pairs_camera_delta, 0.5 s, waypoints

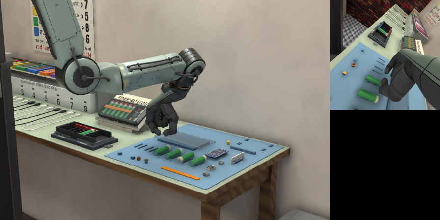R -5 81 1685, 8 98 20, -69 -9 72, 5, tips 22 39 129, 24 74 131, 8 52 89, -13 48 80. Camera 596, 0 -96 -28

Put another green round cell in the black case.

position x=+12 y=+11 z=-2 rotation rx=-0.2 ry=+0.1 rz=-0.5 grip=+1 thumb thumb_x=+0 thumb_y=+0 thumb_z=+0 index index_x=+0 index_y=+0 index_z=+0 middle middle_x=+0 middle_y=+0 middle_z=+0 ring ring_x=+0 ring_y=+0 ring_z=+0
